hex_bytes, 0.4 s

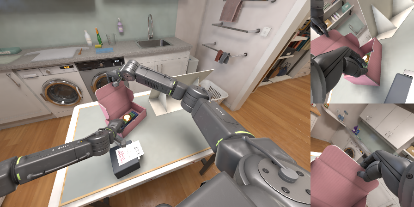R -241 340 540, -34 91 25, -74 -42 53, 0, tips 13 32 103, 19 41 105, 5 42 104, -8 34 53, -17 33 48. L -177 511 363, 3 93 37, -9 37 -92, 3, tips 13 -32 104, 18 -48 105, 3 -48 105, -10 -48 102, -23 -50 91. Base. Head -28 42. Camera 1403, 0 67 74, 100 0 0

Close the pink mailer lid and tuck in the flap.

802804806800800800FFF80080080080080080080080080080380A7CF7F680E7D4800800800800800800C9680280D808800800800800800800800800800800800800800800800800800
